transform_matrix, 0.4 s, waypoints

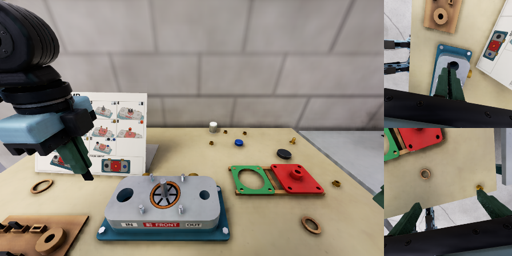R 370 -390 184, 0 -1 -100, -5 -100 1, 110. L 428 215 211, 0 1 -100, 100 -1 0, 4. Base. Camera 235 0 409, 86 0 -51, 0 -100 0
right matrix: 0.999 -0.054 -0.001 0.370 -0.054 -0.999 -0.008 -0.390 -0.001 0.008 -1.000 0.184; gripper: 0.110
left matrix: 0.012 1.000 0.000 0.428 1.000 -0.012 0.007 0.215 0.007 0.000 -1.000 0.211; gripper: 0.004
base: 0.000 0.000 0.000

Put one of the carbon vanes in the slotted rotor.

right matrix: 0.999 -0.054 -0.001 0.370 -0.054 -0.999 -0.007 -0.390 0.000 0.007 -1.000 0.184
left matrix: 0.003 1.000 -0.002 0.446 1.000 -0.003 0.007 0.104 0.007 -0.002 -1.000 0.243; gripper: 0.000
